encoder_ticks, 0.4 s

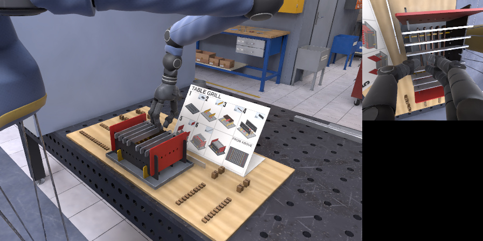R joints 89 57 -114 116 -69 -1 -4, 572 -337 191, -16 9 -98, -85 49 18, 12, tips 0 -18 176, 15 16 179, -15 17 178. Torso joints 898. Base. Camera -388 -810 725, 83 34 -44, 38 -92 2
3064,2702,756,3369,1264,2042,2006,12,0,-18,176,15,16,179,-15,17,178,898,0,0,2048

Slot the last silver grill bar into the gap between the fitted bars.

3088,2631,722,3298,1218,2109,1724,12,0,-18,176,15,16,179,-15,16,178,895,0,0,2048
